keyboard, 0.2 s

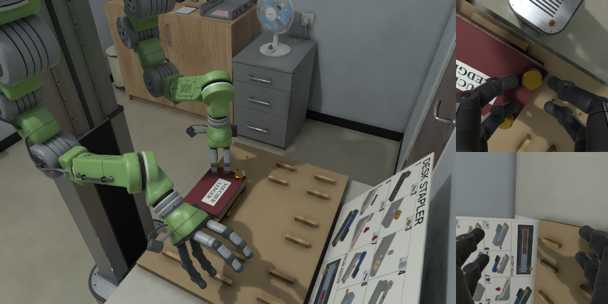R -26 601 357, 64 57 -52, -56 81 20, 114, tips 18 -65 147, 18 65 147, -18 65 147, -18 -65 146. L -37 670 742, 0 100 0, -1 0 100, 33, tips 18 25 146, 18 -24 146, -18 -24 146, -18 24 147. Base. Camera 1619, -2 64 76, 100 3 0

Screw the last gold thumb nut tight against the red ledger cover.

L> a3 f1 w7 q24
